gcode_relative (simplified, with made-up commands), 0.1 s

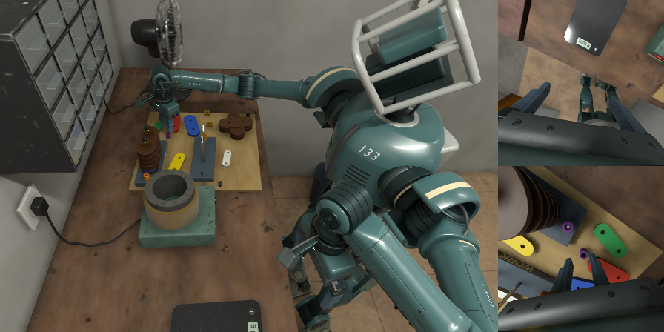R 527 -498 967, 1 1 -100, 49 -87 0, 30. L 329 249 1178, 0 -1 -100, 0 -100 1, 110. Base. Camera 562 462 1747, -25 -64 -72, -95 30 6

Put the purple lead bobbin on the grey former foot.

T1 G91 G1 X0.7 Y-0.3 Z-0.5 A0.2 B0.1 C0.1 S30.4
